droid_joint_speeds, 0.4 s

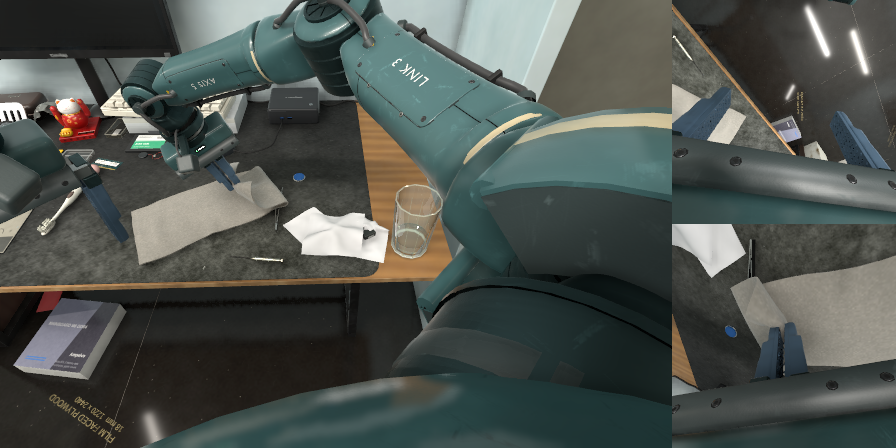R joints 95 25 -120 57 -84 84 -131, 578 -301 76, -10 -33 -94, 30 89 -34, 4. L joints 97 10 -82 92 -83 99 -98, 416 -25 241, 0 0 -100, 0 100 0, 110. Torso joints 334. Camera 84 -58 512, 47 -50 -73, -73 -68 0

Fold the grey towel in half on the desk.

[-0.11, -0.37, 0.07, -0.39, 0.05, 0.09, 0.00, 1.00, 0.00, 0.00, 0.00, 0.00, 0.00, 0.00, 0.00, 0.00, 0.000]
